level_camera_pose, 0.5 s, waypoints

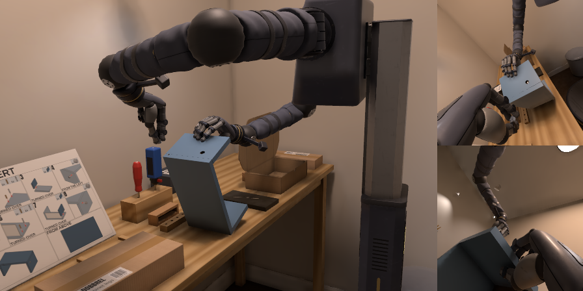R -57 277 1238, -72 33 -61, -7 -91 -41, 9, tips 18 33 124, 23 58 126, 5 56 125, -12 54 122, -28 54 109. L -161 220 1053, 6 98 17, -36 18 -92, 4, tips 15 -35 124, 24 -52 126, 6 -55 125, -10 -43 56, -22 -42 51. Base. Camera 569, -1 23 97, 100 4 0
R486569559428533439493409459009t500500500i500500500m500500500r500500500l500500500 L460555513506598517464518408004t500500500i500500500m500500500r500500500l500500500 B500500500

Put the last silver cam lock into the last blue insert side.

R495572576425510434505402479000t500539480i496477490m500489494r501493497 L460555513506598517464518408000t500487496i498505498m499509495r500501501 B500500499
